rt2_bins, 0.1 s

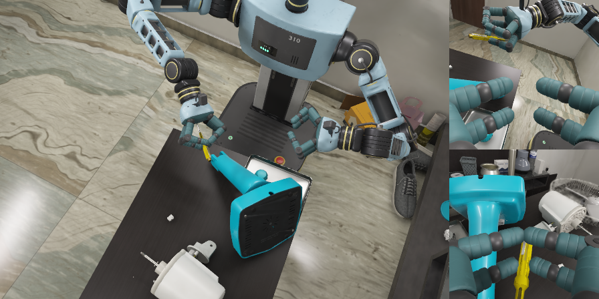R 568 -15 199, 63 71 -33, 78 -61 16, 0, tips 19 -7 108, 19 7 108, -19 12 109, -19 -13 109. L 430 140 226, 15 -95 -26, -94 -22 25, 20, tips 19 18 109, 19 -18 109, -19 -18 109, -19 18 109. Camera 1023 210 1157, -44 -17 -88, -46 89 5

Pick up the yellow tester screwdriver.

0 118 136 131 129 125 147 255 128 128 128 128 128 128 128 128 128 128 128 128 127 126 127 126 141 131 208 128 128 128 128 128 128 128 128 128 128 128 128
